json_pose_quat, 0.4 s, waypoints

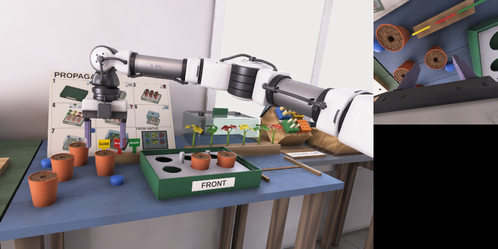R 676 474 88, -1 0 -100, 5 -100 0, 76. Base. Camera -7 375 301, 96 -17 -21, -16 -98 8
{"arm": {"position": [0.676, 0.474, 0.088], "rotation": [0.001, 1.000, 0.024, -0.004], "gripper": 0.076}, "base": [0.000, 0.000, 0.000]}

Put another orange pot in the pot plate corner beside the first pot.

{"arm": {"position": [0.674, 0.474, 0.054], "rotation": [0.004, 1.000, 0.028, -0.004], "gripper": 0.036}}
